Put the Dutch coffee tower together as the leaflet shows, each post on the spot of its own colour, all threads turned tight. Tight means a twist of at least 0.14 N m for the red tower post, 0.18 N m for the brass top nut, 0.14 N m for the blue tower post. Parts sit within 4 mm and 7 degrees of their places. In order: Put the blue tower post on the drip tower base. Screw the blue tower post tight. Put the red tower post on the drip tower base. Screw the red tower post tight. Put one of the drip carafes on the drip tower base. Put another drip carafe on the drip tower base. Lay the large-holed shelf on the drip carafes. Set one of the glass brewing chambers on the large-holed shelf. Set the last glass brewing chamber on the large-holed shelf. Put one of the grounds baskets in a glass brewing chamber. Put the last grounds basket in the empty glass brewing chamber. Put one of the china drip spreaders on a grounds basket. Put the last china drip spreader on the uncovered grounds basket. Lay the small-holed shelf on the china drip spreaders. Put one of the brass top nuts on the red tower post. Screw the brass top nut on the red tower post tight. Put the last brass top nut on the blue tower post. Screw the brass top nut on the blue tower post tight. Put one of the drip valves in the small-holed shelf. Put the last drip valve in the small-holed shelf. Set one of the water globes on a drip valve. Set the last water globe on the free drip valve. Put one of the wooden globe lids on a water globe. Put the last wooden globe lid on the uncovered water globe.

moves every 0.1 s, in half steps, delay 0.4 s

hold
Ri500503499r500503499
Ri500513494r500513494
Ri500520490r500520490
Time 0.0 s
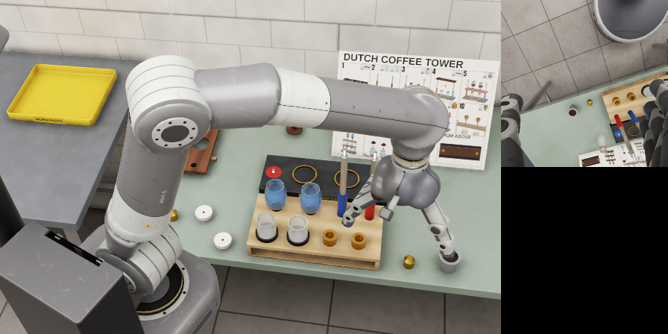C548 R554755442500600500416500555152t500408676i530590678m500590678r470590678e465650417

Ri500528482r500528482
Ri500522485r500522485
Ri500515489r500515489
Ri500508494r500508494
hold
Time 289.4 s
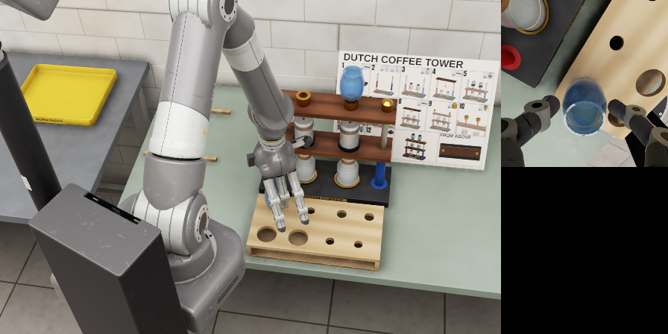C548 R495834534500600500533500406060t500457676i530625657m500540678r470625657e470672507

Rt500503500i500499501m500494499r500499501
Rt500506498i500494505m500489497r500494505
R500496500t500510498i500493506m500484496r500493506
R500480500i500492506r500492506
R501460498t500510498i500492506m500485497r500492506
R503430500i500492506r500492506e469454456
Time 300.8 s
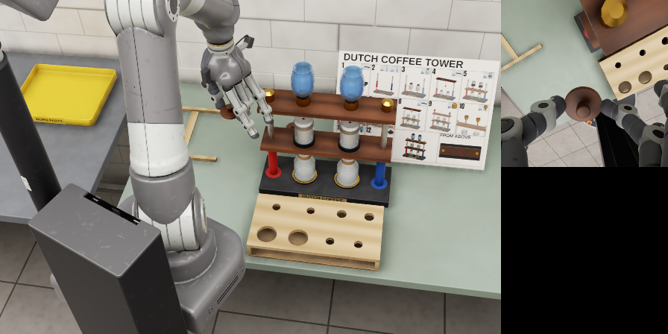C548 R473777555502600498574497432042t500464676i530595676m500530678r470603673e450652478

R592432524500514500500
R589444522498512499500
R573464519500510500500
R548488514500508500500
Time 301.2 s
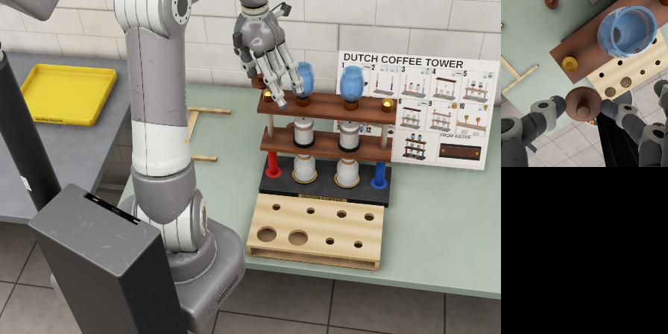C548 R493759560502600497565497424042t500464676i530595676m500530678r470603673e454652478

R525510508
R507526504
R500528500
R500514500
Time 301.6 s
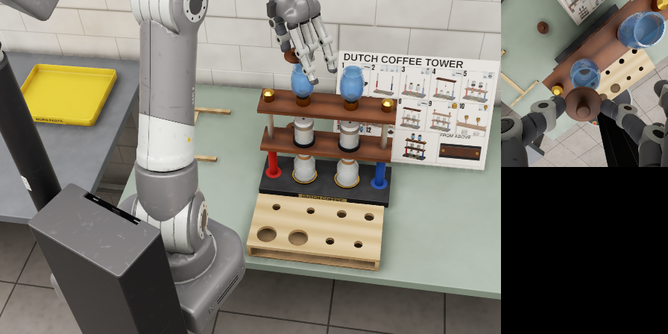C548 R512746565501600497558497418042t500464676i530595676m500530678r470603673e460656485

hold
hold
R497510500
R494520501
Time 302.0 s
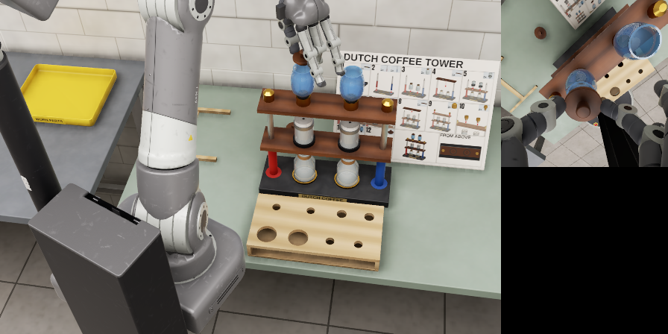C548 R515750565502600497556496417042t500464676i530595676m500530678r470603673e461657488

R496522502
R499518502
R500516500
R501514498
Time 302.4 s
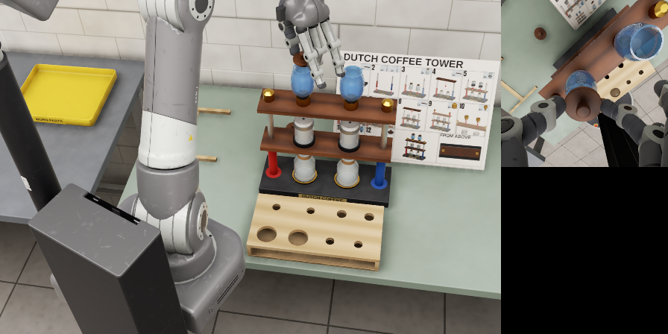C548 R515752566502600497556496417042t500464676i530595676m500530678r470603673e461657488

R501508498
R500502500
hold
hold
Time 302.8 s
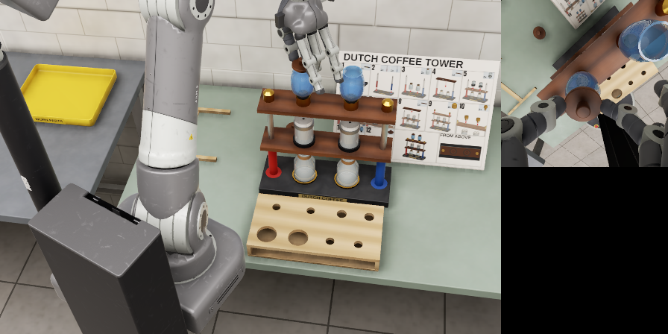C548 R515756566502600497556496417042t500464676i530595676m500530678r470603673e461658489

Rt500505499m500493498r500502499
Rt500499500m500499500r500501500
Rt500498500m500501500
R500498500t500497500m500502500
R500482500t500496500m500504500r500499500
R500464500t500492500i500508496m500510500r500506496
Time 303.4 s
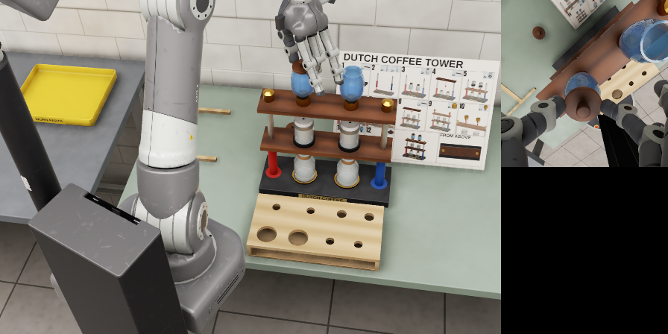C548 R515757566502600497556496417043t500464676i530595676m500530678r470603673e462658489

R500452500500498500500t500491500i500517491m500512500r500513491
R501454506500494500500t500494500i500523486m500509500r500515490
R501474521499478502500i500519487r500513490
R501498540497458503500i500512491r500510492
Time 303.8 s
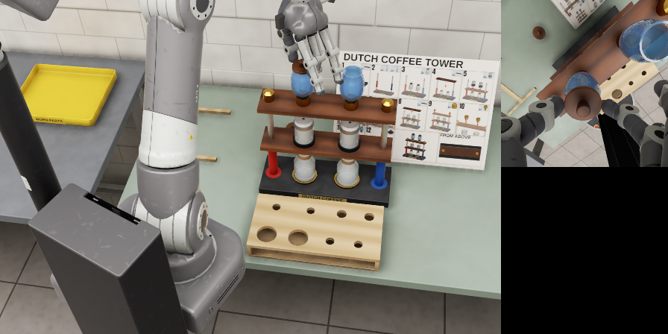C548 R515755566502600497556496417048t500461676i530595676m500533678r470603673e461658489

R499528561495434503500t500499500i500508493r500507494
R493552577493414505500i500505495
R484578578492410504500r500502498
R482596571493414502500i500502498
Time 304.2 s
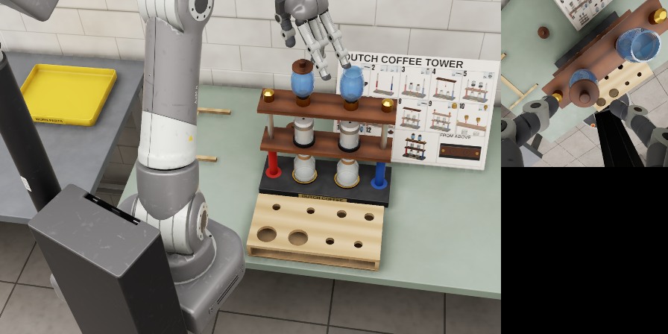C548 R515747568502600497563497422066t500454676i530616665m500544678r470617664e462658489

R479606560496422502500
R481610551497432500500r500503497
R482614547496436499500
R481616544497436497500
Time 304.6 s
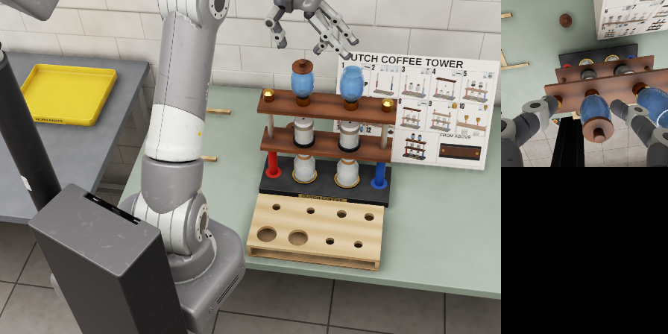C548 R513757583502600492596496471067t500454676i530623658m500544678r470623659e467668503

R483616546498438499500
R486614545500440497500
R494616545500444497500
R501616545500446497500
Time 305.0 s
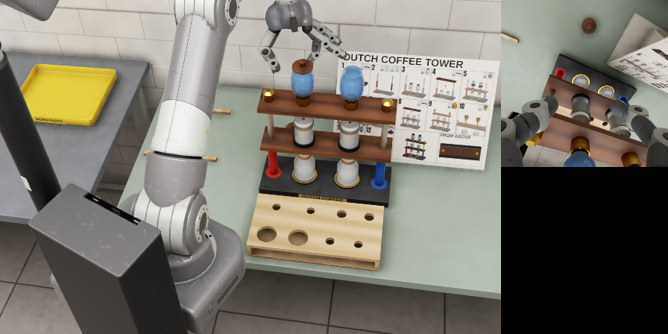C548 R509781595506599489597497526067t500454676i530624657m500544678r470623659e470682515

R509616546500450497500
R513614544501456496500
R512612536501464496500
R511606527503474497500
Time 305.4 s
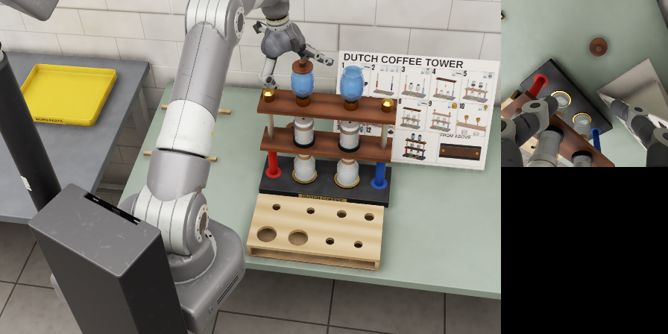C548 R507807605512599491575498567067t500454676i530624657m500544678r470623659e472697526

R507582514
R503554505503496500500
R499524502
hold
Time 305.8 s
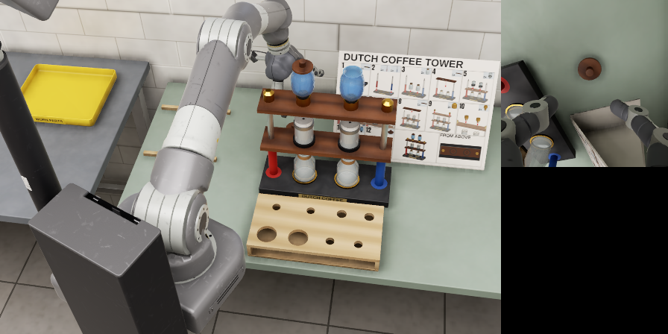C548 R509832614516598493548498588067t500454676i530624657m500544678r470622659e474719534

R500500500
hold
R500502500t500504500m500496500r500502498
R500512500t500505500m500495500
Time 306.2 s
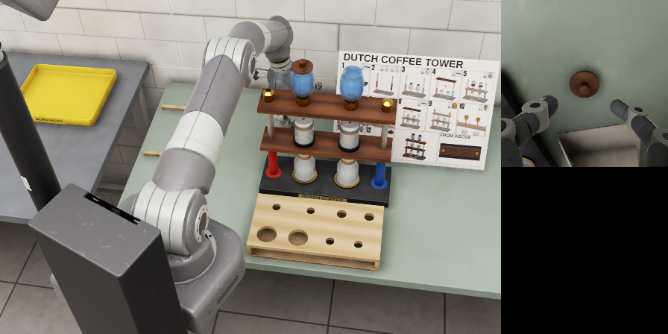C548 R510845616517598495543497590067t500454676i530624657m500544678r470622659e475730536

R500524500
R500540500t500505500m500495500
R499548502t500505500m500495500
R497544500t500505500m500495500
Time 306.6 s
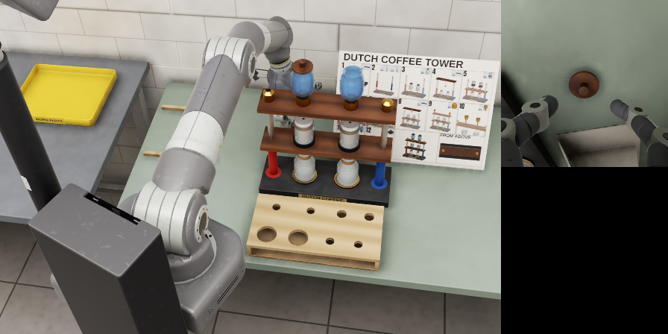C548 R510845616517598496543497590066t500454676i530624657m500544678r470622659e475729535

R500530500t500505500m500495500
R501514498t500505500m500495500
Rm500495500
R502506501t500505500m500495500
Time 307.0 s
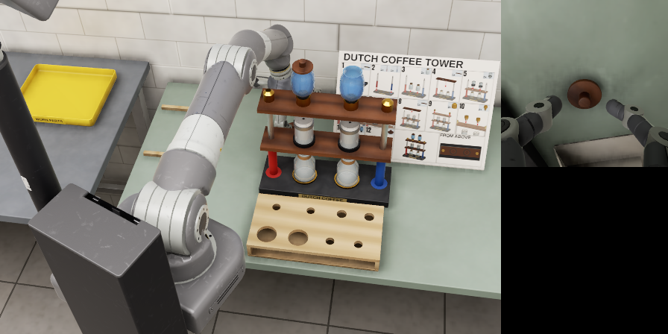C548 R509853616517598495543497590055t500459676i530624657m500538678r470621660e475737536

Rt500501500m500498499
Rt500505499i500497503m500493498r500501499
Rt500509498i500494505m500488496r500497502
R502504501t500511497i500493506m500486496r500493505
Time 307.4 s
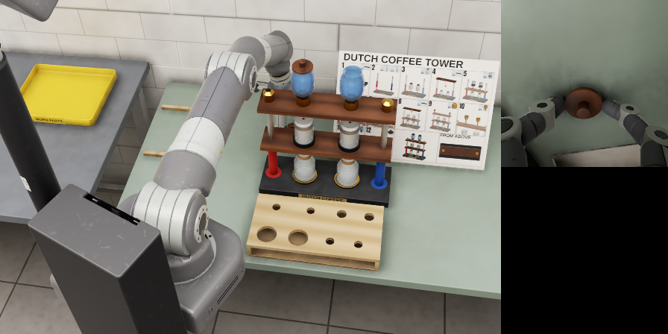C548 R509856616517598495543497590046t500463676i530624657m500533678r470621660e475740536

R502486501t500511498i500492506r500492506
R503460500t500510498i500492506r500495504
R506420492501496498500t500510498i500492506r500498501e509416489
R515392482501490498500i500492505
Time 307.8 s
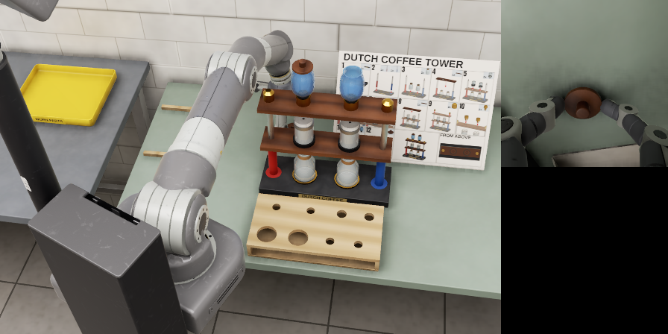C548 R509856616516599495543497590044t500463676i530622659m500531677r470620662e475740536

R524378471500486500500i500492505
R528378463499482502500i500492505r500502498
R529378462497480500500i500492505
R533378460497480500500i500492504
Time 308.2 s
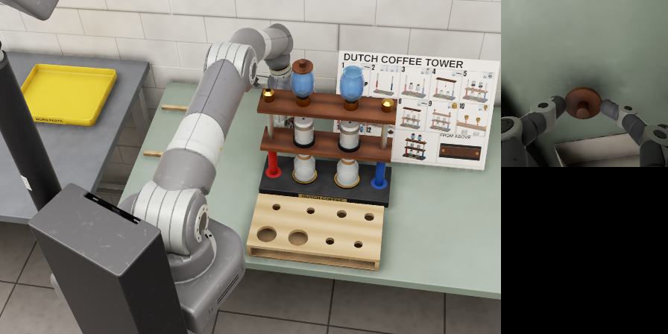C548 R510848616517598496542497591043t500464675i530613666m500530677r470608670e476730535

R535378461497482500500i500493504
R540380461497484500500
R545384462499490502500i500496502
R550384461499496502500
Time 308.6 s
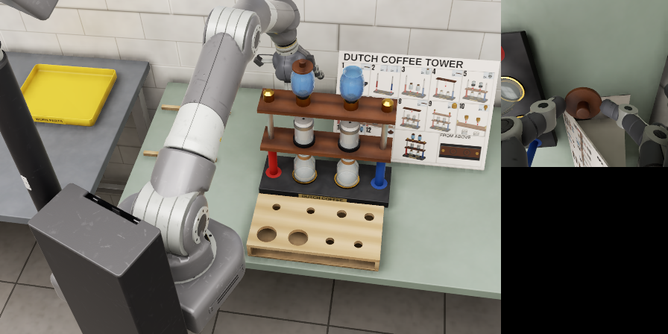C548 R515821609518598499529496596043t500464675i530604672m500530677r470602674e479704527

R551386457497502500500
R548390452497508500500
R540390442499514502500
R535392433499518502500
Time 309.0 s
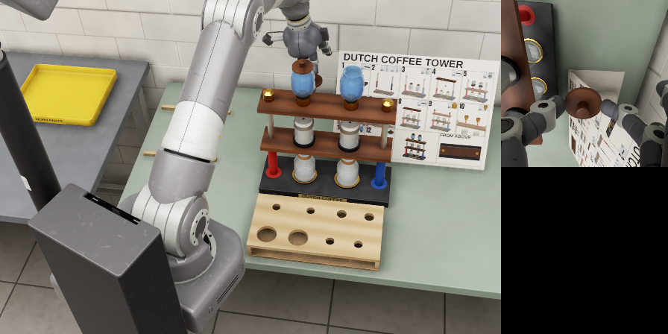C548 R524795600518598501517496598043t500464675i530597676m500530677r470602674e482685515

R528398422497522500500
R525408414497524500500
R524424411498520499500
R528442414499516502500
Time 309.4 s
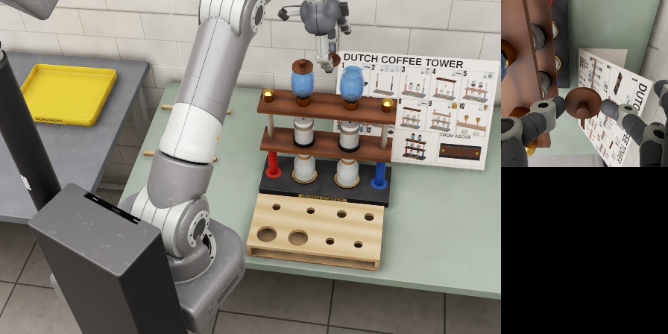C548 R534770590518598500522496597043t500464675i530595676m500530677r470602674e482674503

R525468435499512502500
R518496460497508500500
R508522484
R502532494
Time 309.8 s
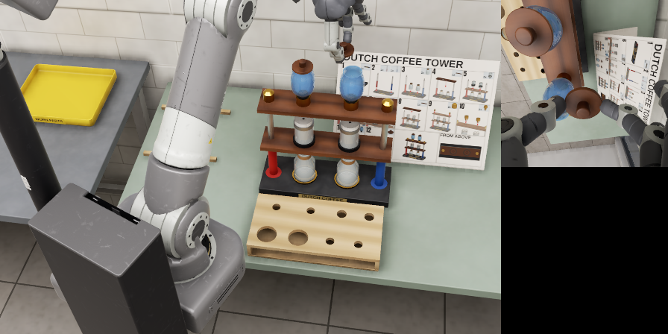C548 R540750571518598498537496593043t500464675i530595676m500530677r470602674e478662489

R501522498
hold
hold
hold
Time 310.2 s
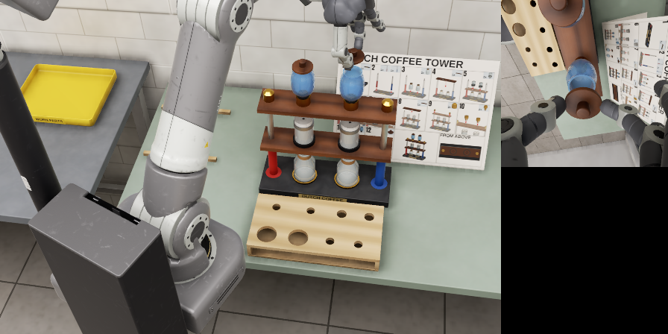C548 R543748561517598496543496590043t500464675i530595676m500530677r470602674e477659484

hold
R499512502
R499522502
R499524502
R497520500
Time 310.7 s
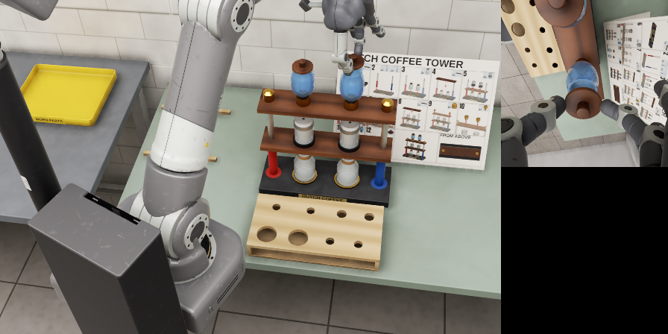C548 R543750561517598495543497590043t500464675i530595676m500530677r470602674e478659485

R498516499
R500514500
hold
hold
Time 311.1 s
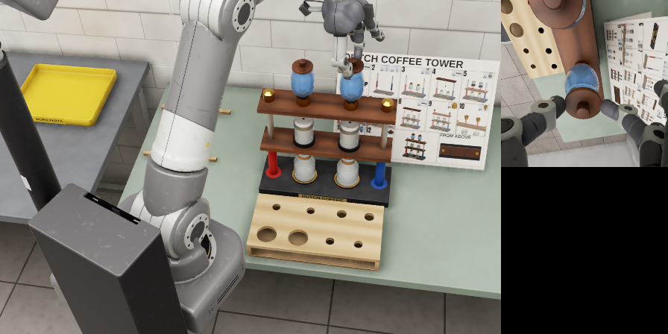C548 R543754561517598495543497590043t500464675i530595676m500530677r470602674e478660485

hold
hold
Rt500505499m500493499r500503498
Rt500500501m500499500r500501500
